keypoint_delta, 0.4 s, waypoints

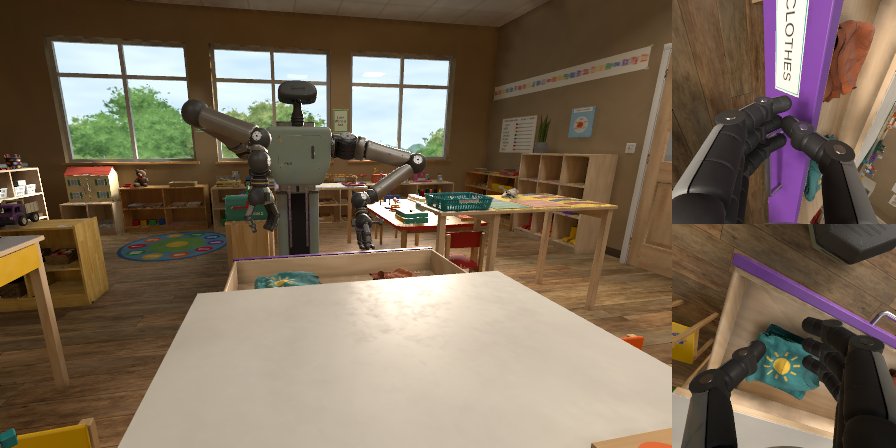R -269 282 1148, -2 100 0, 75 1 66, 37, tips 0 -28 145, 23 27 147, 0 27 147, -23 27 147. L 134 411 1331, 12 73 -67, 10 -68 -72, 0, tips 0 6 144, 23 -2 146, 0 -8 147, -23 -3 146. Base. Camera 1167, 0 23 97, 100 0 0

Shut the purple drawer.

R500500500497500497503500503t500501500i500501500m500500500r500499500 L498563496503480483503483480t500498499i500499500m500504498r500499500 B500500500
